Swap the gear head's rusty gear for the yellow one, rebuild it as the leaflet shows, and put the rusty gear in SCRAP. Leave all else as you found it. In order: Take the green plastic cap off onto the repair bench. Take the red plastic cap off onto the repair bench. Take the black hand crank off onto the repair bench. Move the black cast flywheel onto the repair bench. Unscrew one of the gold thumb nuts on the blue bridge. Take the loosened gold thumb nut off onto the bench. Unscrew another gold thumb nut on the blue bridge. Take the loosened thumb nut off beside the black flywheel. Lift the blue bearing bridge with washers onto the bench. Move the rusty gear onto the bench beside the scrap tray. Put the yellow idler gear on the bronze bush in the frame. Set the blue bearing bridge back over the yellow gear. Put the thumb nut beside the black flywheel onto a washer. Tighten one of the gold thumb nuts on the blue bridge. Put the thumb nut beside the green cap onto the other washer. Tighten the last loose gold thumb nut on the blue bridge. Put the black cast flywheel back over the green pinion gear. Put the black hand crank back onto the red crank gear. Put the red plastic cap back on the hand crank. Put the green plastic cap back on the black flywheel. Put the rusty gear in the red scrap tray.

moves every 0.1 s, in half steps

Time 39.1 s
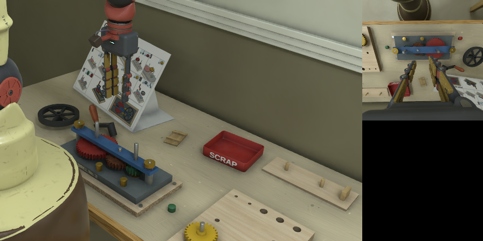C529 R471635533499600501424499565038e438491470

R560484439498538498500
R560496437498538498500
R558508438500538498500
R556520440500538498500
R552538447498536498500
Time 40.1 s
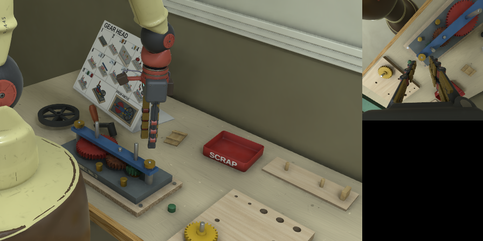C529 R494657510499600500485500599038e455498470

R503562493500528498500
R501554496500524498500
R499546496
R498538498
R498526498
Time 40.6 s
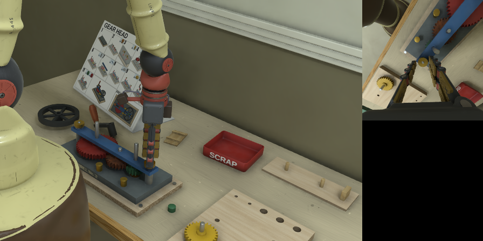C529 R494671509500600500498500600038e463507477

R500514498502508500500
R500506498502540500500
R500500498500572498500
R500496498500586498500
R498496498500584500500
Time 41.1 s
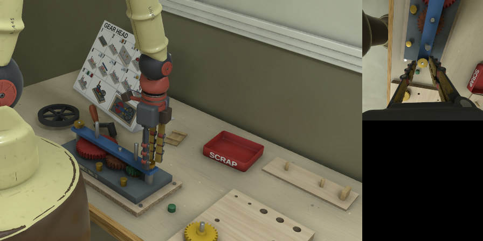C529 R494672509501600500550500587038e464508478

R498498498500552500500
R500498498500518500500
hold
hold
R500496498500500500484
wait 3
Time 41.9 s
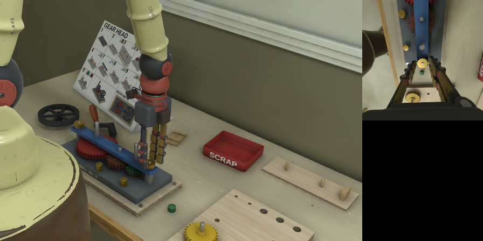C529 R494672509500600500563500578038e464508479

hold
hold
hold
hold
hold
